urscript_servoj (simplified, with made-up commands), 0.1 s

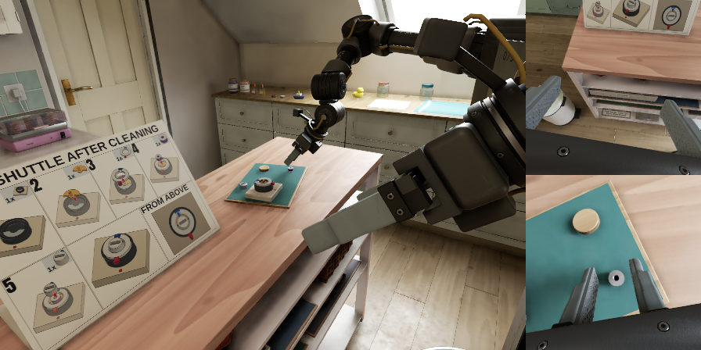R joints 103 48 -130 118 -57 -43 -4, 553 -391 901, 57 -23 -79, -37 -93 0, 36. L joints 4 122 0 144 -27 -12 -63, 452 358 1155, 73 -25 -64, -46 -86 -20, 110. Torso joints 734. Base. Camera 488 621 1318, 14 -90 -42, -99 -13 -5
right: servoj([1.8029, 0.8329, -2.2628, 2.0630, -0.9994, -0.7566, -0.0650])
right: rq_move(172)
left: servoj([0.0681, 2.1343, -0.0001, 2.5096, -0.4749, -0.2181, -1.0978])
left: rq_move(0)
set_torso([0.734])
set_base([0.000, 0.000, 0.0000])

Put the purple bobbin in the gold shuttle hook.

right: servoj([1.7918, 0.8306, -2.2631, 2.0556, -0.9905, -0.7622, -0.0705])
left: servoj([0.0670, 2.1340, 0.0001, 2.5088, -0.4747, -0.2183, -1.0985])
